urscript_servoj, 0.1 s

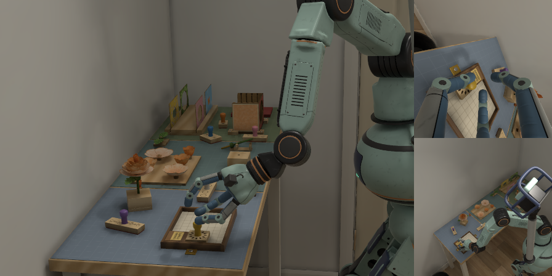R joints -60 51 100 65 -49 30, 426 491 883, 82 18 -54, 44 -80 41, 34, tips 0 -25 147, 22 12 147, -22 12 147. Torso joints 285. Base. Camera 116 1807 1502, 20 -93 -32, -98 -19 -4
servoj([-1.0530, 0.8934, 1.7516, 1.1326, -0.8507, 0.5305])
rq_move(194)
set_thumb([0.000, -0.025, 0.147])
set_index([0.022, 0.012, 0.147])
set_middle([-0.022, 0.012, 0.147])
set_torso([0.285])
set_base([0.000, 0.000, 0.0000])

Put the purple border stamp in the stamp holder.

servoj([-1.0242, 0.9092, 1.6256, 1.3146, -0.8532, 0.3501])
set_index([0.021, 0.012, 0.147])
set_middle([-0.021, 0.013, 0.147])
set_base([0.000, 0.000, 0.0002])
